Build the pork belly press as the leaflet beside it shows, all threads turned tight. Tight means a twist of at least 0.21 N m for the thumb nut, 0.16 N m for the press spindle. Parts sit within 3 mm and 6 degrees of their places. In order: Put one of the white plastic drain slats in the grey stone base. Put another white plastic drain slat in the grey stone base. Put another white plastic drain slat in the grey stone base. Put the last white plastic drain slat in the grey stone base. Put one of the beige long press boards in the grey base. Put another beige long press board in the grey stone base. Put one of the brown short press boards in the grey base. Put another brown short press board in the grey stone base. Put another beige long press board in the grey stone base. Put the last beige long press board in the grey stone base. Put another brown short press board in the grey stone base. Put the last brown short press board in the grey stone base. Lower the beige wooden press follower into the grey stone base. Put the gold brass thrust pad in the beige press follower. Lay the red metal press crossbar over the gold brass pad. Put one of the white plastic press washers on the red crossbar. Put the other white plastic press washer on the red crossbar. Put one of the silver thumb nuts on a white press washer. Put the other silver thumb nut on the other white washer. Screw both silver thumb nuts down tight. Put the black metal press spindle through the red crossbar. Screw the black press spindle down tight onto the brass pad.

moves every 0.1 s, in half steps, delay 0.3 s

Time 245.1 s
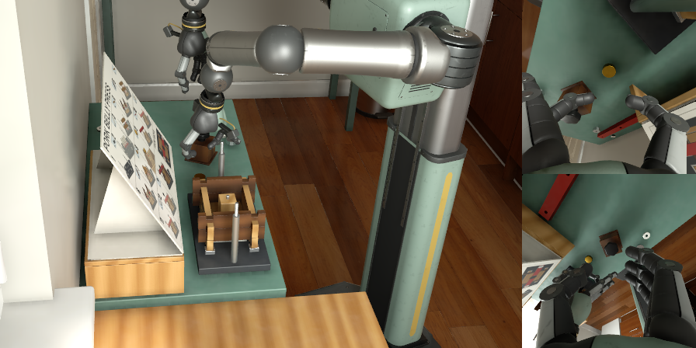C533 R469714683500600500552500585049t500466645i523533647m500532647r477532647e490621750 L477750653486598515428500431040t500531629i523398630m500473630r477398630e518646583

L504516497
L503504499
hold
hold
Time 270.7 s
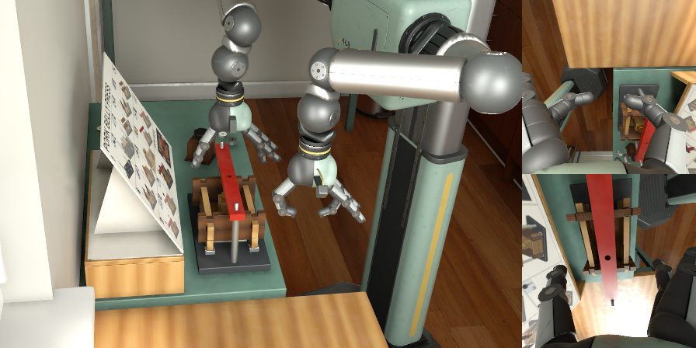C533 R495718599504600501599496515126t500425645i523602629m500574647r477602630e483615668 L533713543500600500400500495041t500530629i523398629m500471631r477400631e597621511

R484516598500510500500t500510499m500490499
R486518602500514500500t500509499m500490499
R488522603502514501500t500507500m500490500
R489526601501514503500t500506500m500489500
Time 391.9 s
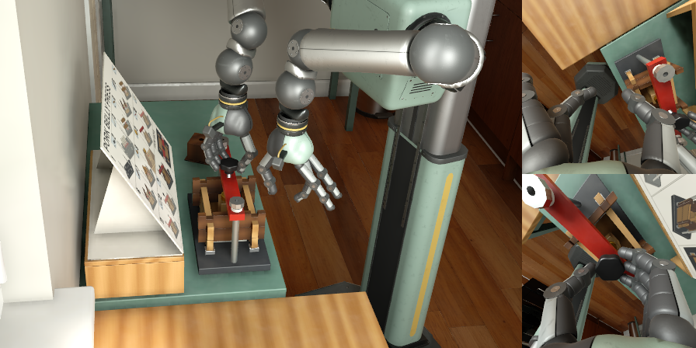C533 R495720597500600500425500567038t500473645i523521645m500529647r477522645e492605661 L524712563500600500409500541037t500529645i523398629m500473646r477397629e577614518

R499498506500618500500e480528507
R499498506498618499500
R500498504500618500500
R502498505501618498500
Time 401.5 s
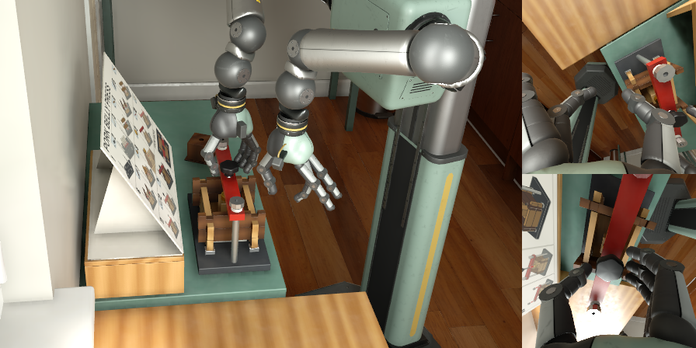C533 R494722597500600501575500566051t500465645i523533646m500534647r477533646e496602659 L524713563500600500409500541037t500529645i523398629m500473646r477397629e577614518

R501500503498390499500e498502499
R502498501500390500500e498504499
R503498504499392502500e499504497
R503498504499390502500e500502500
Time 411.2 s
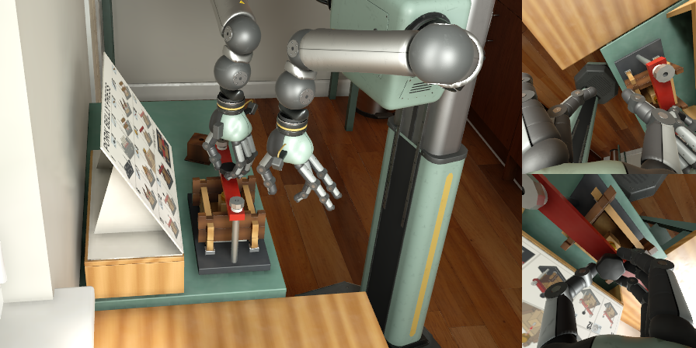C533 R494723597500600500581500442037t500475644i523520645m500530647r477515644e481623665 L524713563500600500409500541037t500529645i523398629m500473646r477397629e577614518

R505498503500552500500e505492496
R505498503500552500500
R505498503500552500500
R505498503499544497500e498508499
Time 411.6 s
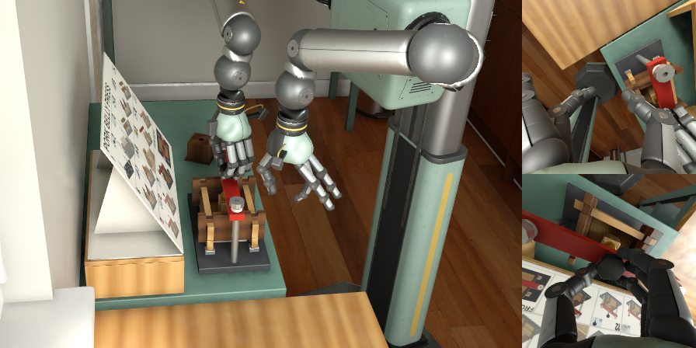C533 R494723597500600500554500416037t500475644i523520645m500530647r477516644e481624665 L524713563500600500409500541037t500529645i523398629m500473646r477397629e577614518

R501498503500484500500
hold
hold
hold
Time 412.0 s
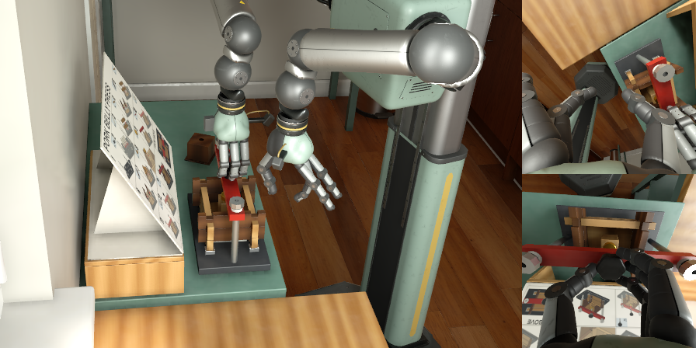C533 R494723598500600500527500404037t500475644i523519645m500530647r477516644e481624665 L524712563500600500409500541037t500529645i523398629m500473646r477397629e577614518

hold
Rt500512496i500495498m500488497r500498499
Rt500501500i500499500m500499500r500499500
Rt500499500i500501500m500501500r500501500
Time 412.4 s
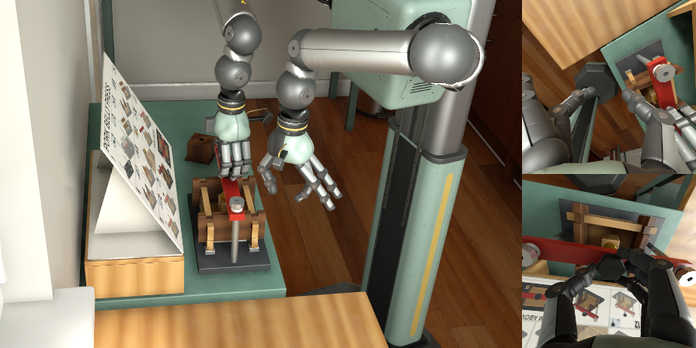C533 R494723598500600500538500408037t500475644i523520646m500530647r477516644e481624665 L524712563500600500409500541037t500529645i523398629m500473646r477397629e577614518

hold
Rt500500499i500501500m500501500r500502500
Rt500499500i500501500m500501500r500502500
Rt500496500i500505500m500505500r500506500
Rt500491500i500513500m500507500r500516502
Rt500490500i500515500r500516502
Rt500493500i500509500m500503499r500512502
Rm500500499
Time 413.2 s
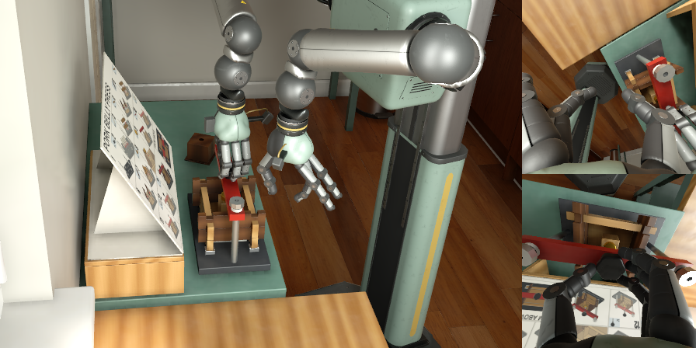C533 R494723597500600500539500408045t500471644i523524646m500534647r477520644e481624665 L524712563500600500409500541037t500529645i523398629m500473646r477397629e577614518

Ri500500501m500498500
Rm500498500
Rm500497500r500501500
Rm500498500
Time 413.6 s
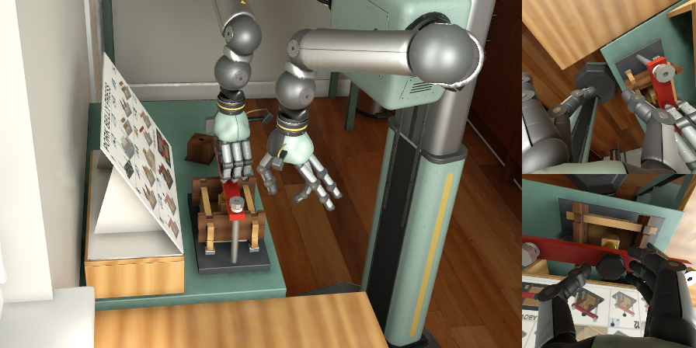C533 R494723597500600500539500408055t500463644i523535647m500536647r477534646e481624665 L524712563500600500409500541037t500529645i523398629m500473646r477397629e577614518

hold
R501492503 L501490503
R501476503 L501472503
R501464507e508468506 L502462501
R499464518e508460515 L506462497500498500500
R494472533t500497500i500503499m500503500r500504500e498472529 L513470484500492500500t500503500m500496501
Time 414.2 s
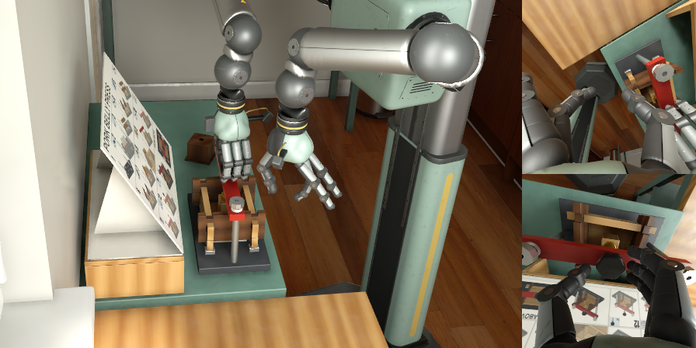C533 R494721597500600500539500408054t500463644i523535647m500535647r477535646e481622665 L524710563500600500409500541037t500529645i523398629m500473646r477397629e578613519

R488484552t500493500i500507499m500507500r500507500 L522482467500482500500t500507500m500493501
R482492572500498500500t500490500i500510500m500510500r500510500 L528494447500472500500t500510500m500490500
R477494590t500489500i500511500m500511500r500511500 L535510430500468500500t500512500m500489500
R476492600 L534520432500472500500t500512500m500488500
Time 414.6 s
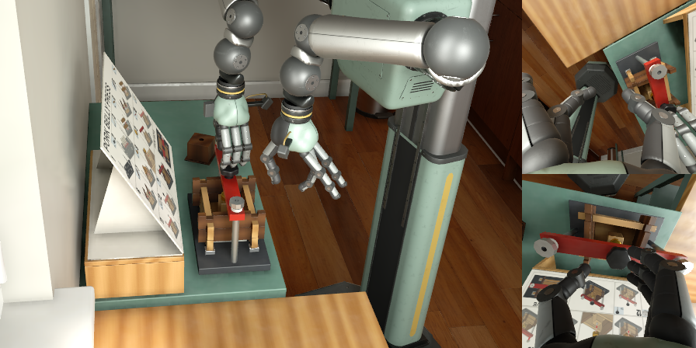C533 R493715604499600500539500408058t500461644i523537646m500537647r477537646e480616672 L527704558500600500406500535042t500531645i523398629m500470647r477397629e584611517

R476492603m500504500r500504500e488492598 L526526448498486499500t500513500m500488500
R477492601e495492597 L514528469e513514493
R475492602e499498599 L506526489
R475492602e504500598 L500520500
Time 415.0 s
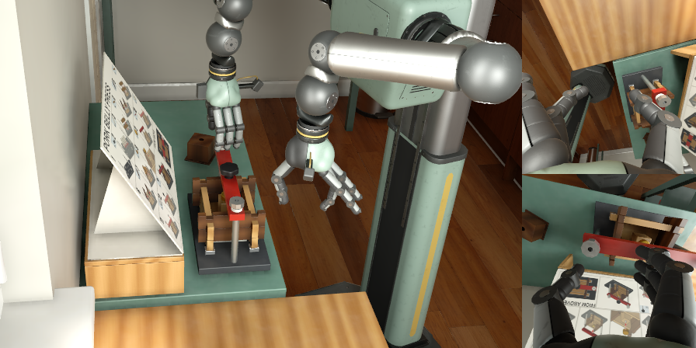C533 R487714624499600500540500408078t500451645i523547646m500547647r477547646e476615693 L533708544500600501401500517068t500544645i523398629m500457647r477397629e597619512

R477492601e510504600 L501510503
R479492593500500500500e516506593
R483494582e518508580
R487496566
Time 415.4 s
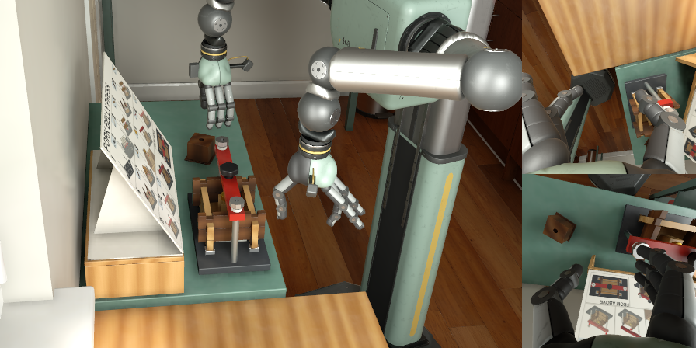C533 R482712646500600500540500408079t500451644i523548646m500548647r477547646e477615716 L533712542500600500401500517079t500549645i523398629m500453647r477397629e597621511

R492498544
R495504527
R498514512
R501516503
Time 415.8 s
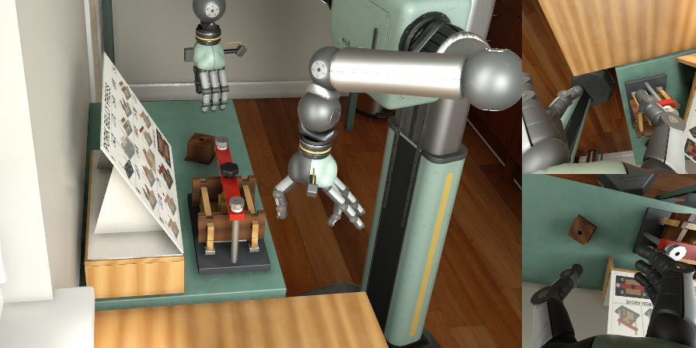C533 R479712661500600499540499408079t500451644i523548646m500548647r477547646e481617731 L533712542500600500401500517079t500549645i523398629m500453647r477397629e597621511

R502508501
hold
hold
hold
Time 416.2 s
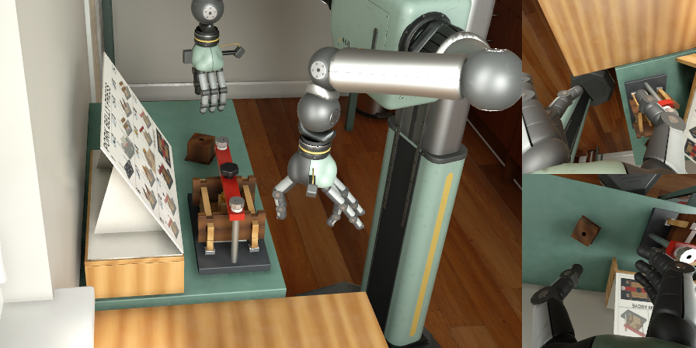C533 R478714662500600500540500408079t500451644i523548646m500548647r477547646e481618732 L533712542500600500401500517079t500549645i523398629m500453647r477397629e597621511

hold
hold
hold
hold
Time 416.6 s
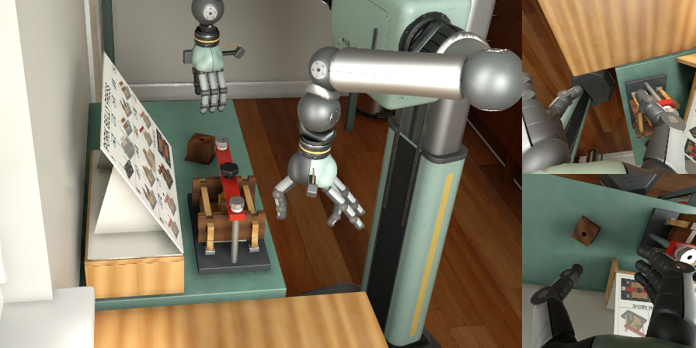C533 R478714662500600500540500408079t500451644i523548646m500548647r477547646e481618732 L533712542500600500401500517079t500549645i523398629m500453647r477397629e597621511

hold
hold
hold
hold
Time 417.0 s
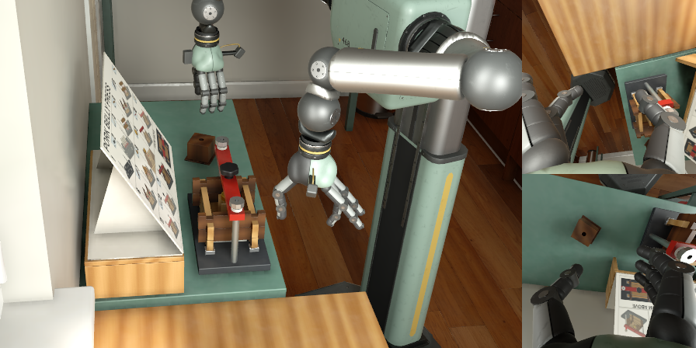C533 R478714662500600500540500408079t500451644i523548646m500548647r477547646e481618732 L533712542500600500401500517079t500549645i523398629m500453647r477397629e597621511

done
